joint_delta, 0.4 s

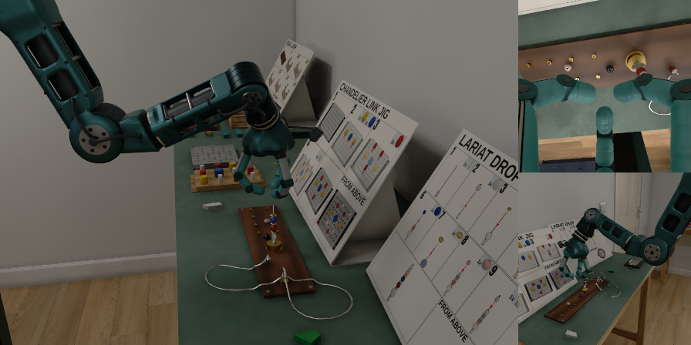R joints 7 16 98 34 -89 128, 509 9 104, 2 2 -100, -63 -78 -3, 21, tips 0 -19 136, 16 9 137, -16 9 136. Torso joints 792. Camera 344 -913 505, 14 92 -35, 99 -16 -2

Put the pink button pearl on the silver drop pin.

R419472501372624697501t500500500i500500500m499500500
